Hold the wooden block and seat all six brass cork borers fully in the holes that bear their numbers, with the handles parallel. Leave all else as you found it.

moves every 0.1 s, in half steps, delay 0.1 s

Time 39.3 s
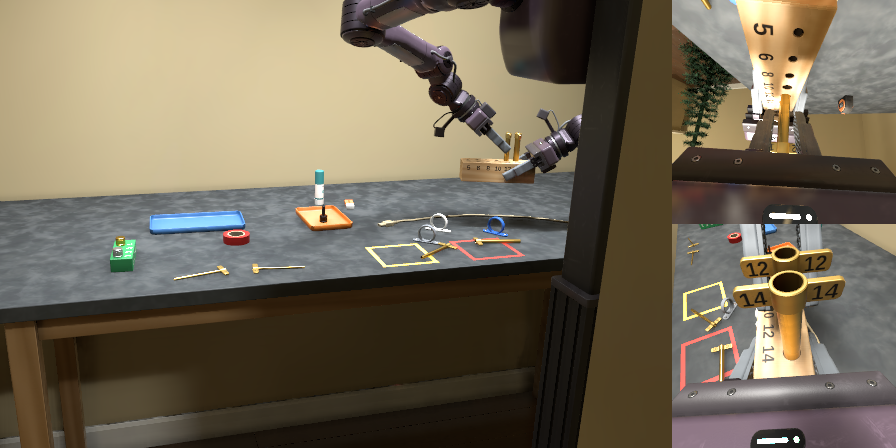C517 R606599677415553505507501600050e719520638 L608583679574567496506500600026e514506625

hold
hold
L476490497
L456482495500502500500
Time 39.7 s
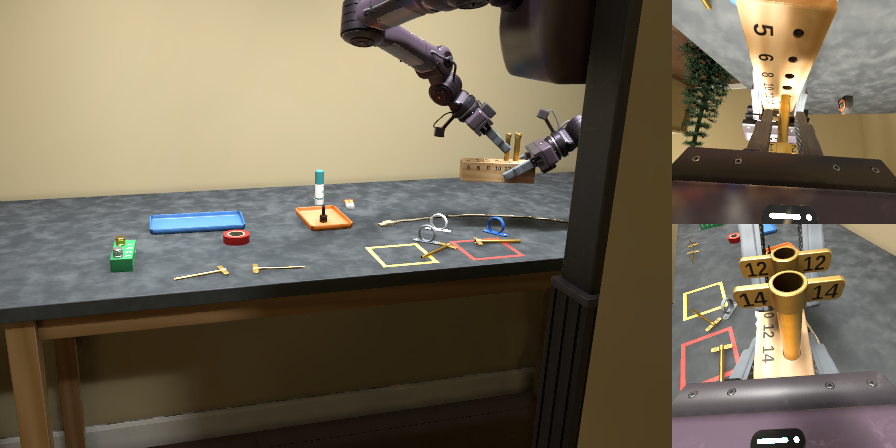C517 R606599677415553505507501600050e719520638 L608583679574567496506500600026e514506625

L445482474508508499500e463474478
L447488448521518499500
L454496431540536499500
L465506425558552502500
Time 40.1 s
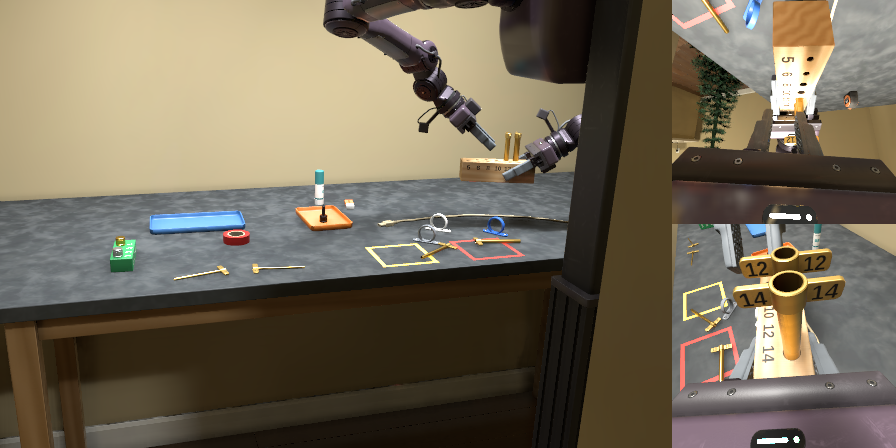C517 R606599678415553505507501600050e719520638 L597580672574567496517488598026e506501619

L474514428564558502500
L482520432566558501500
L485526435566560501500
L489530436566560501500e485490482
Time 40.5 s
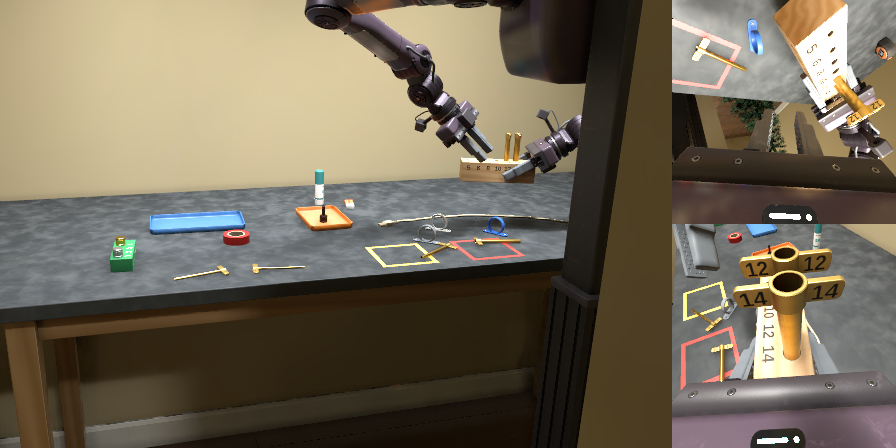C517 R606599677415553505507501600050e719520638 L591583657571570498554447565026e497496611

L492534437566560501500e489492485
L495538441568560501500e491500486
L499542448568558501500e493512485
L503544451566558501500e494526481
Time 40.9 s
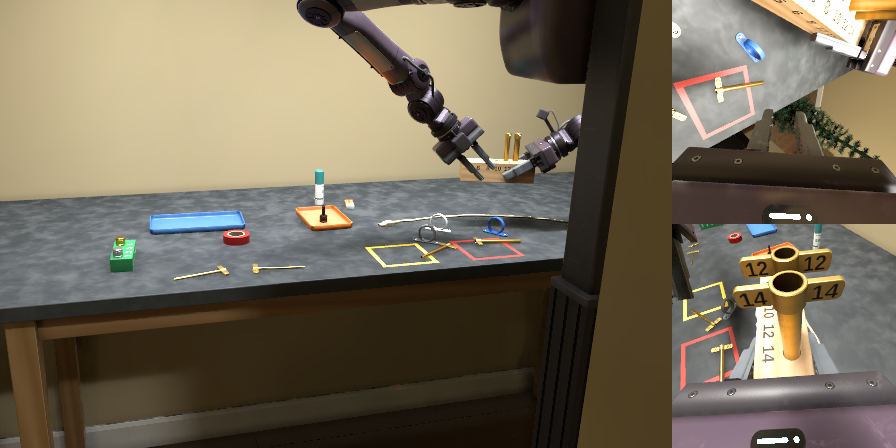C517 R606599677415553505507501600050e719520638 L590592644570571501571430502026e494495606

L503544459566560503500e498536482
L504546467568560503500e501538485
L506548475568560501500e507542489
L507548483566560501500e510542492
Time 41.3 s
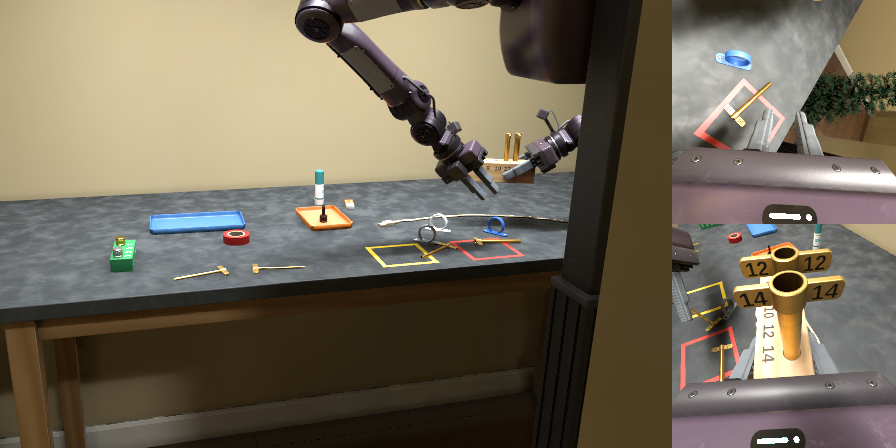C517 R606599677415553505507501600050e719520638 L591602636571571506558447439026e493502602

L509548495566558501500e516538503
L508550506566556501500
L508552523553546501500
L508550535536532501500
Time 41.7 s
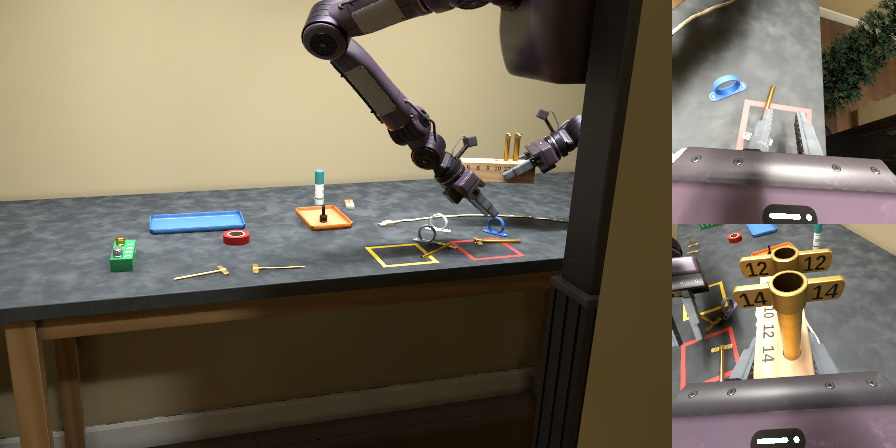C517 R606599677415553505507501600050e719520638 L593614636573568509523487404026e497510603

L504544524519518500500
L501534510
L500518500
hold
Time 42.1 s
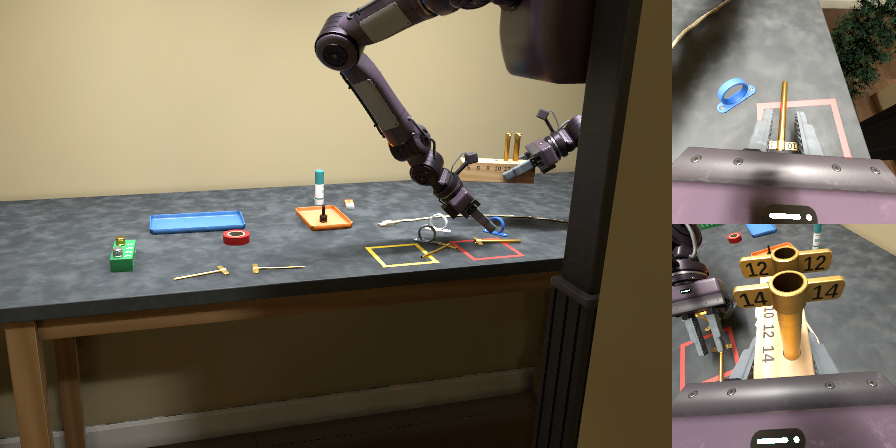C517 R606599678415553505507501600050e719520638 L594623641574567508512499401026e503516608

hold
hold
hold
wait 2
L502500499
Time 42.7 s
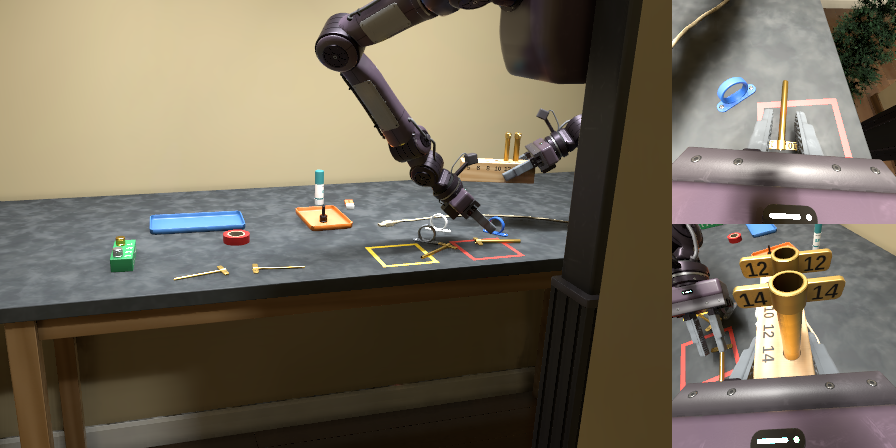C517 R606599677415553505507501600050e719520638 L594623641574567509512499401026e503516608

hold
hold
hold
L501510496
L503522495503500501500
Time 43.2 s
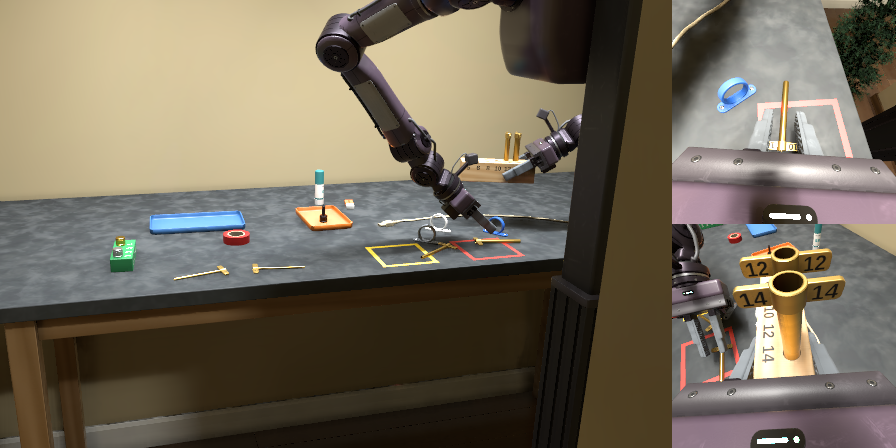C517 R606599677415553505507501600050e719520638 L594623642574567509512499401026e504516608

L503524497
L502520499
L503518497
L501516497500500500500
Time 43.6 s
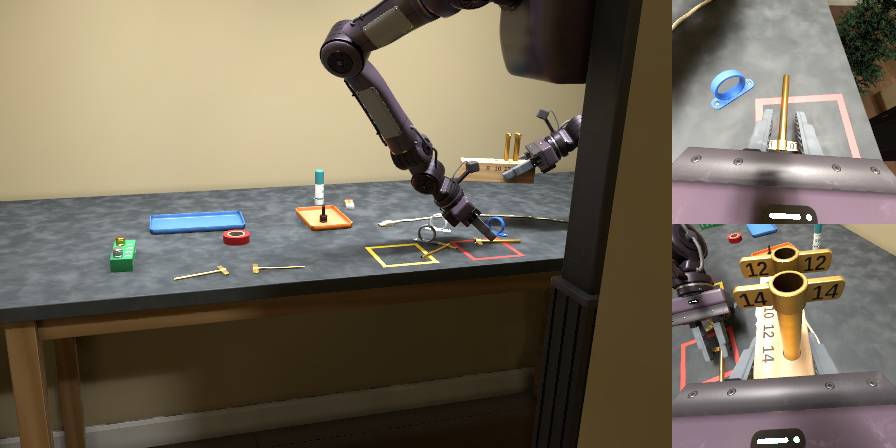C517 R606599677415553505507501600050e719520638 L595627641574567509512500401026e506519609

L501510497
hold
hold
L499500498500500500474
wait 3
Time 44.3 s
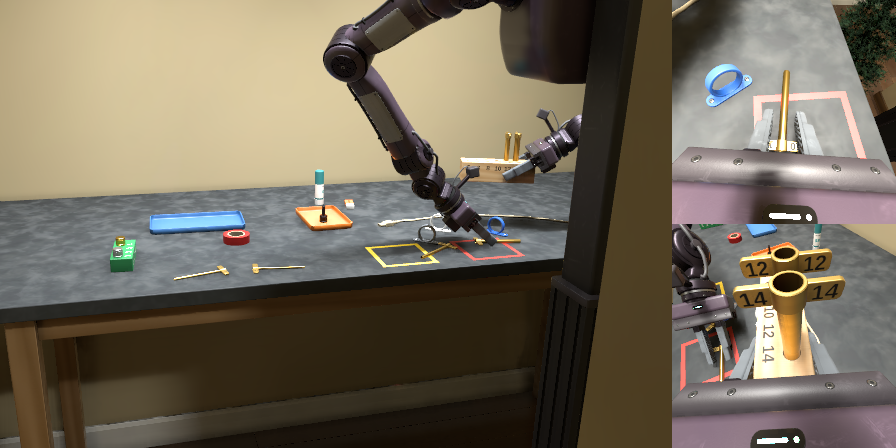C517 R606599677415553505507501600050e719520638 L595630641574567509512500401026e508521609

hold
hold
hold
hold
L499476492
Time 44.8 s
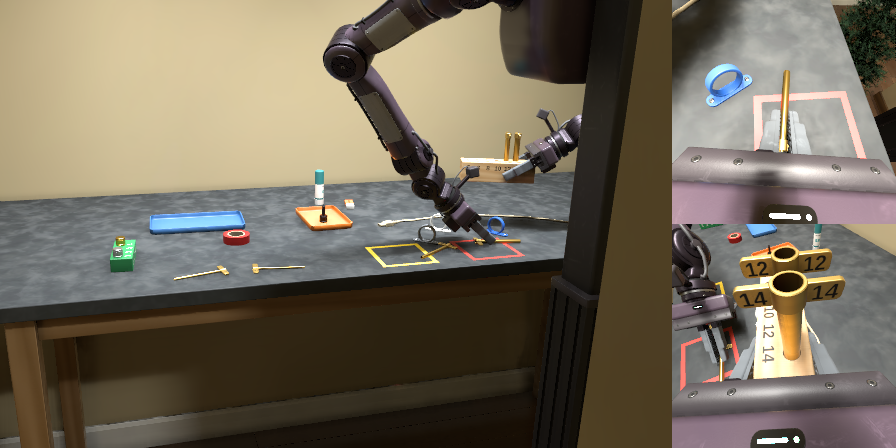C517 R606599677415553505507501600050e719520638 L595630641574567509512500401009e507521609

L497450486496496501500
L493430473481480500500
L488418464463462497500
L485416473448448496500
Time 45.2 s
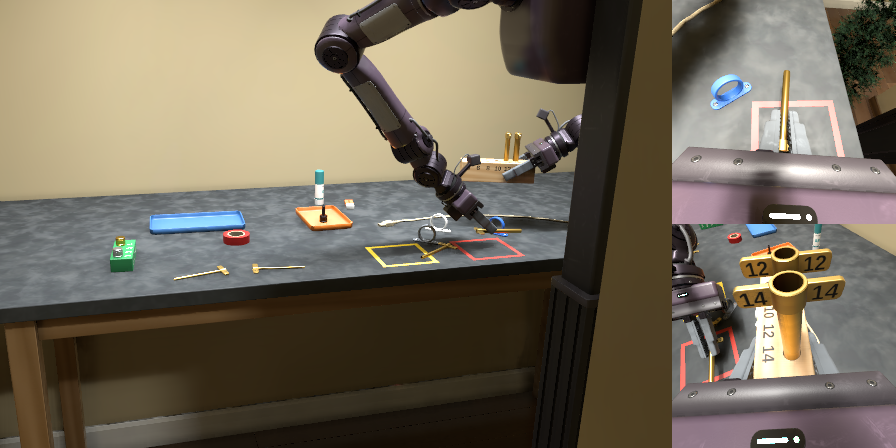C517 R606599678415553505507501600050e719520638 L594621639573568510519493402009e501515606

L484420490438440497500
L485422507436436498500e473462475
L485422518436434498500e480462484
L486422528434436499500
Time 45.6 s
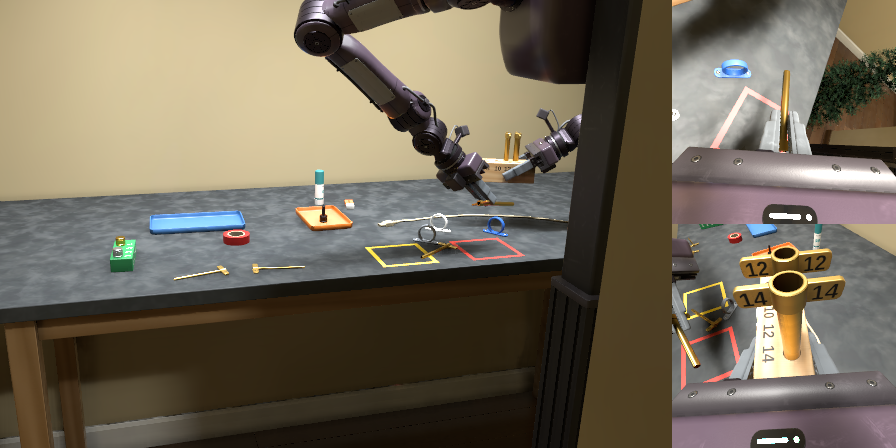C517 R606599677415553505507501600050e719520638 L591603636569571511557455431009e492507597

L486422534434436499500
L490424539436434498500
L490428547436434498500
L494432552434436499500
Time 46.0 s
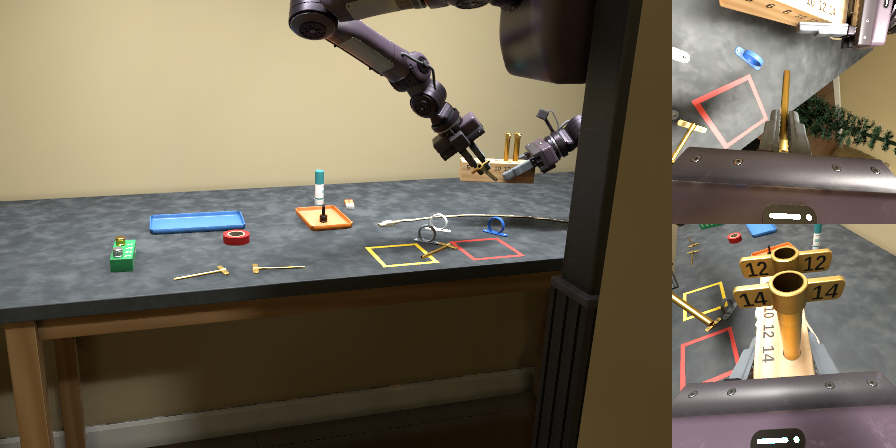C517 R606599677415553505507501600050e719520638 L588586644565575509576435495009e490500595

L499436559434434499500
L504444562434434499500e523486549
L508450563436434498500e528492554
L514460563436434498500e533496554
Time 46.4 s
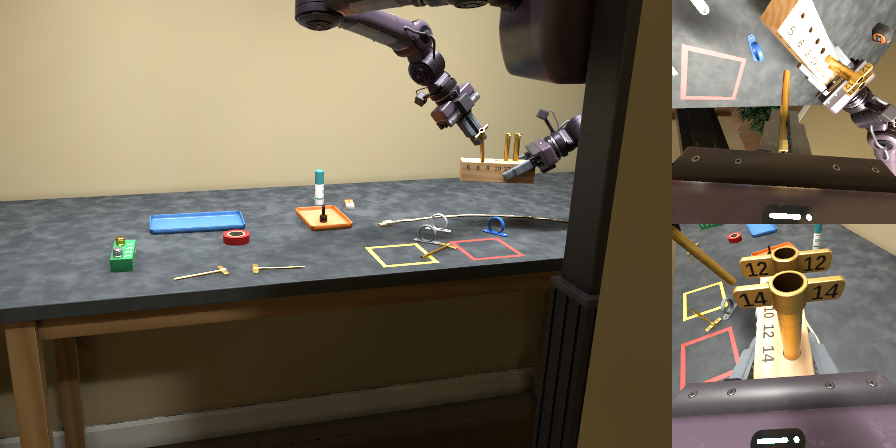C517 R606599677415553505507501600050e719520638 L587572657564577502560448561009e493496603

L521470563436436498500
L530480566442442498500
L538492563453452499500
L539504548473470501500
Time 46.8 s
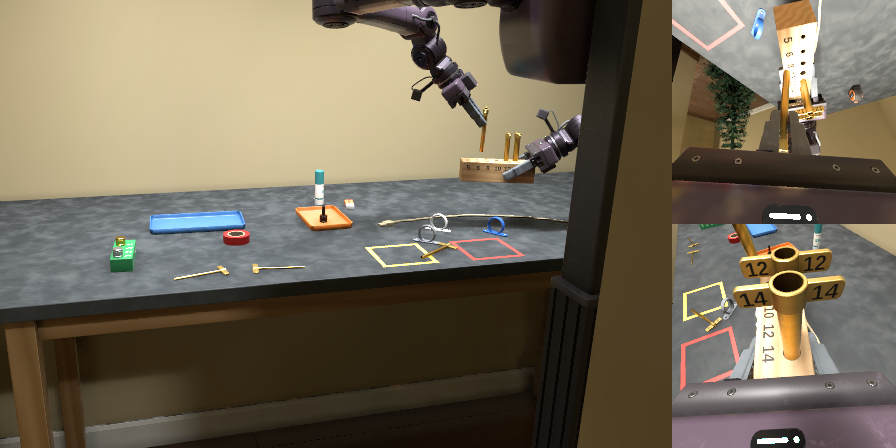C517 R606599677415553505507501600050e719520638 L592565672565576497520487597009e501497615

L537512528490488501500
L531514511497496499500
L525514498
L513508496
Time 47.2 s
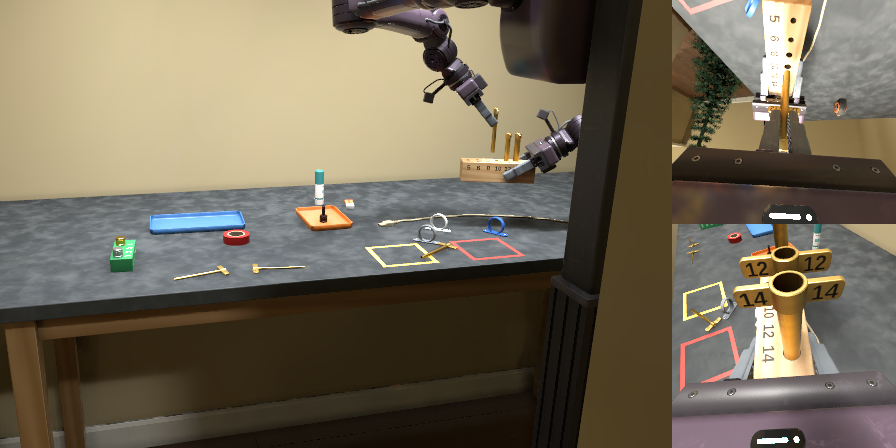C517 R606599678415553505507501600050e719520638 L600568680566575495507501600009e510500623

hold
L499498496
hold
hold
hold
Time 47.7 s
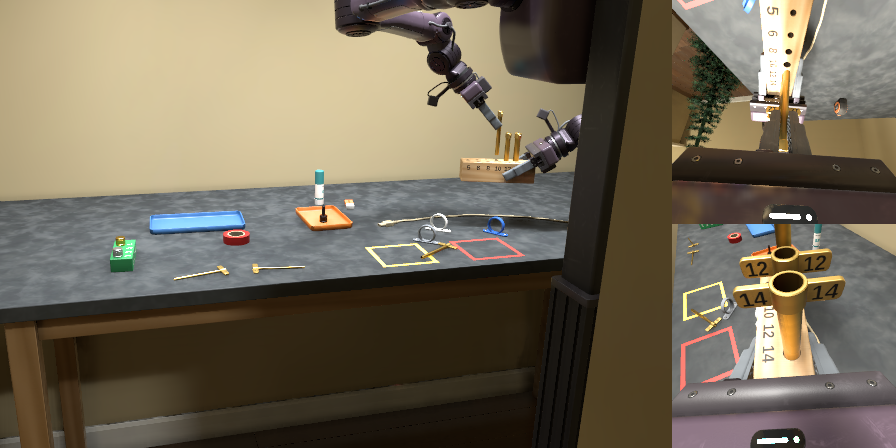C517 R606599677415553505507501600050e719520638 L602569680566575496506500600009e511501624

L498498494
hold
hold
L499498496
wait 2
L499508496
L499516498501500502500
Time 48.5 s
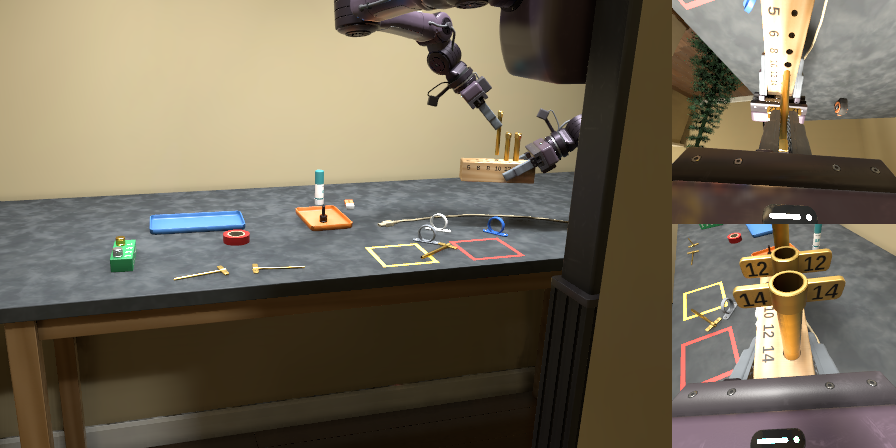C517 R606599677415553505507501600050e719520638 L602569680566575496506500600009e511501624

L499514498
L499506498
L499502496
L497502497
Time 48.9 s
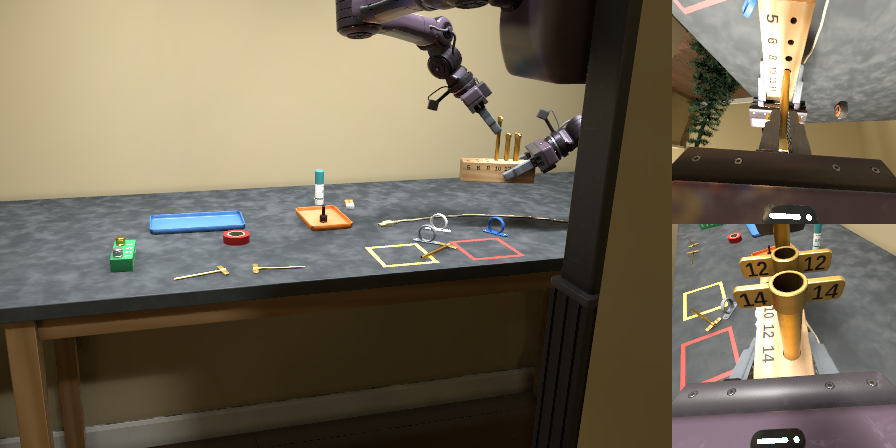C517 R606599677415553505507501600050e719520638 L602572680565576495507500600009e512502624

hold
L499500498
L499500496
hold
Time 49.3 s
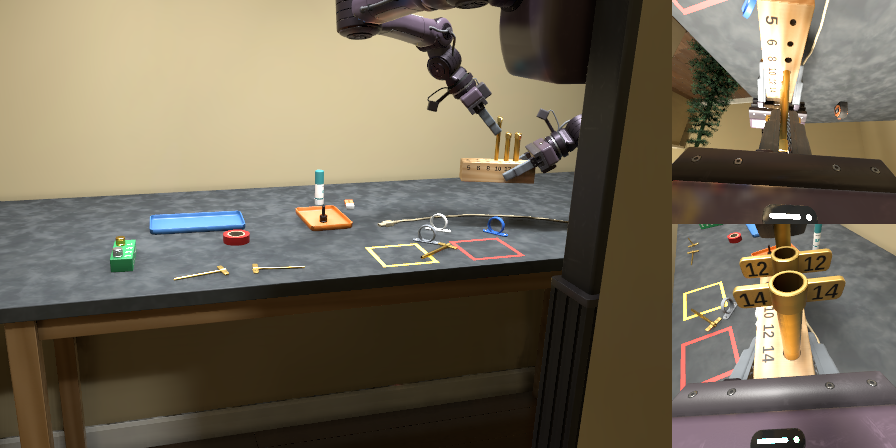C517 R606599677415553505507501600050e719520638 L602572680565576496507500600009e512502624

L499502496
L499502496
hold
hold
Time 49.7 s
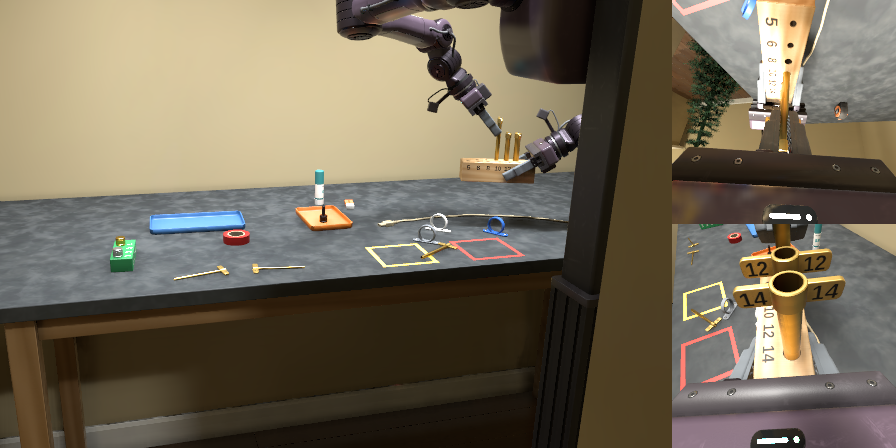C517 R606599677415553505507501600050e719520638 L602573680565576496506500600009e512502624

L499510496
L499522496
L499526496
L499524496
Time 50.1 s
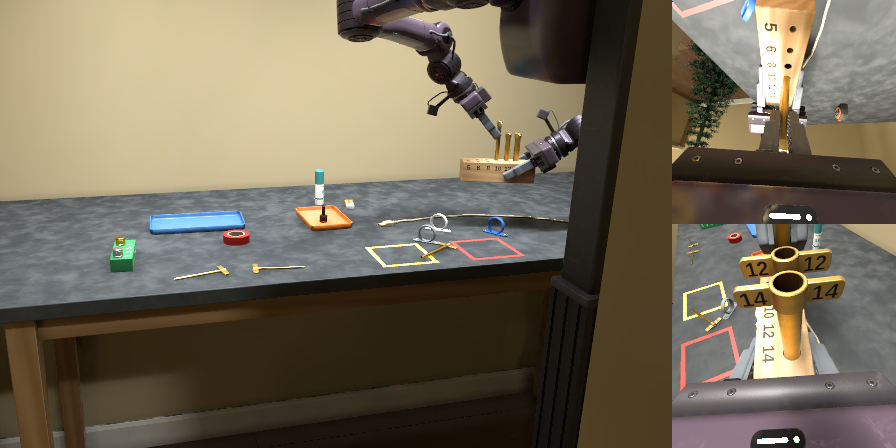C517 R606599677415553505507501600050e719520638 L602576680565576496507500600009e512504624

L499522496
L499518496
L499512496
L497508497500500500515
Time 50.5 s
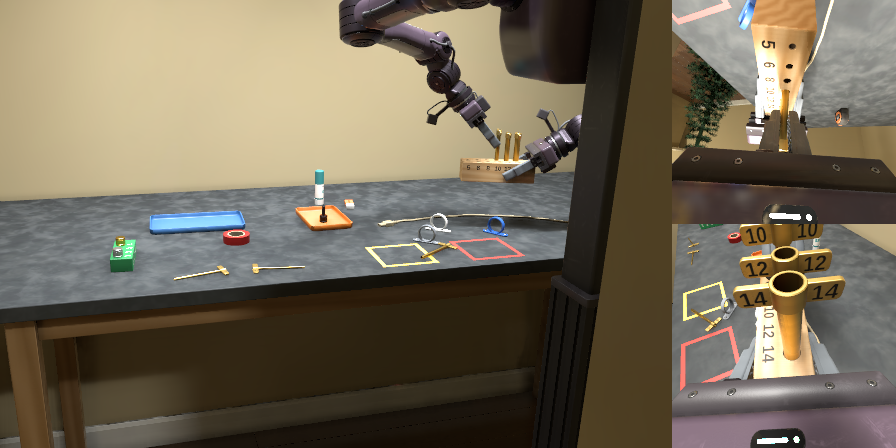C517 R606599677415553505507501600050e719520638 L602581680565576496507500600009e513506624

hold
L499500496
hold
hold
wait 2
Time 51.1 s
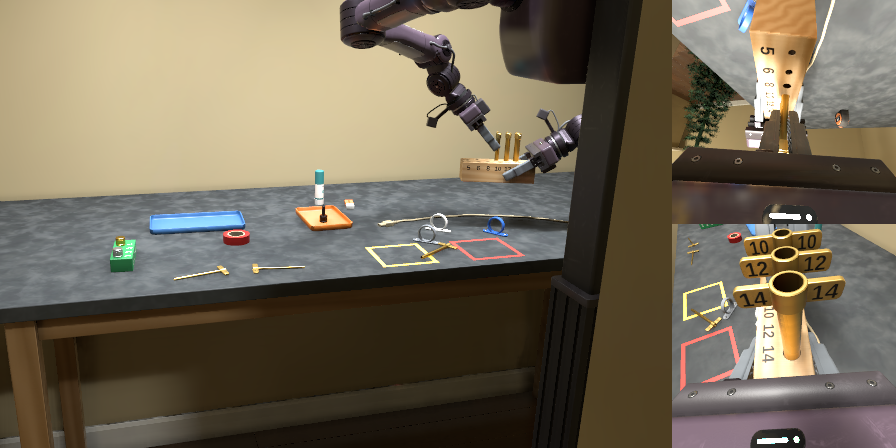C517 R606599677415553505507501600050e719520638 L602582680565576496506500600009e514506624

hold
hold
hold
hold
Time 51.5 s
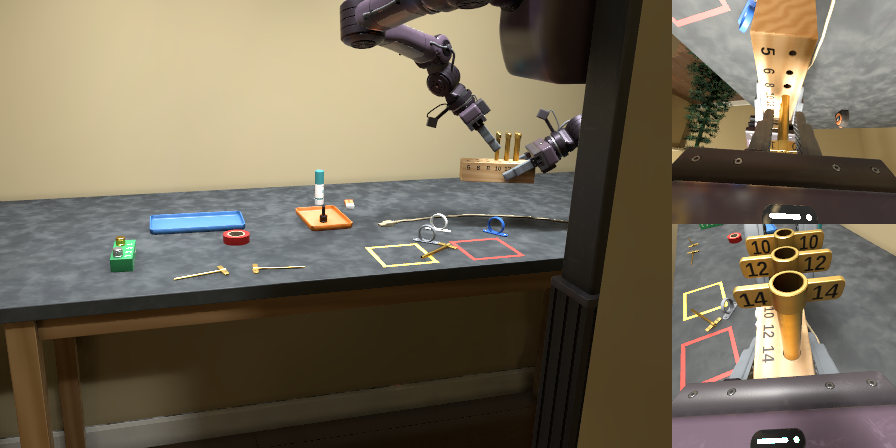C517 R606599677415553505507501600050e719520638 L602582680565576496507500600024e514506624

hold
L476488497
L451478497501498502500
L429478488495490510500e467472483
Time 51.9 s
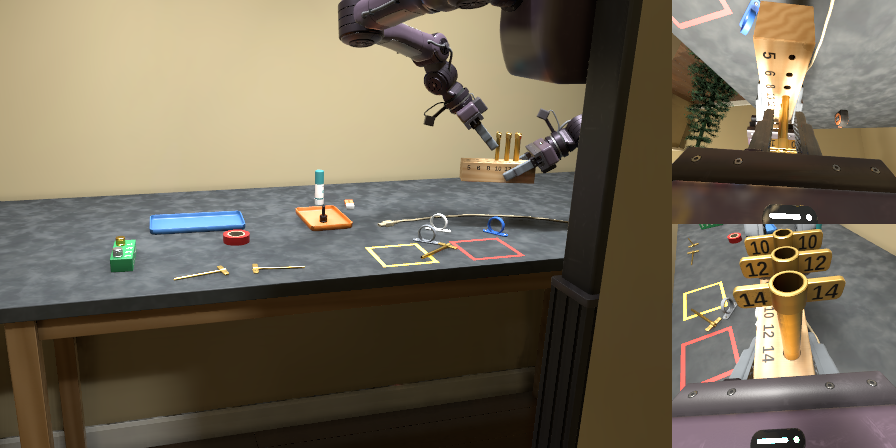C517 R606599678415553505507501600050e719520638 L599581680565576496506500600024e513506624

L417486473490482522500e463468478
L418504449485474537500e467472477
L427524427480466549500
L438538413479464551500
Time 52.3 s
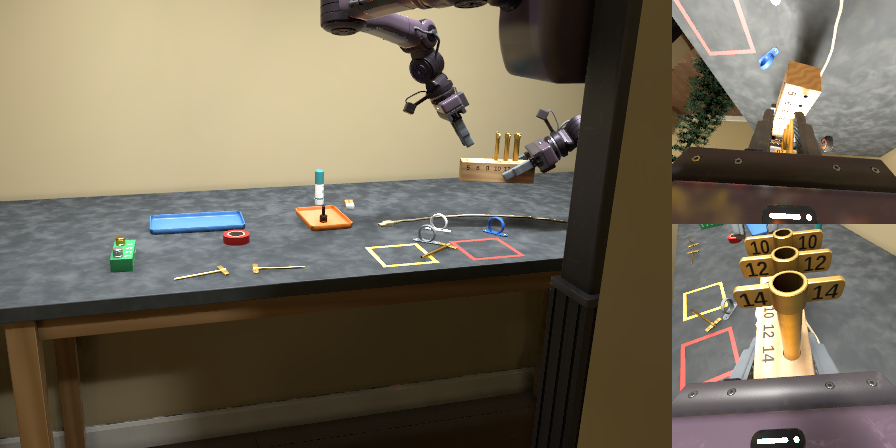C517 R606599677415553505507501600050e719520638 L581580672548588498489509599024e504500618

L448548408480466549500
L456554405482468546500
L460560404481468544500e522506522
L465564406481468544500e537492541
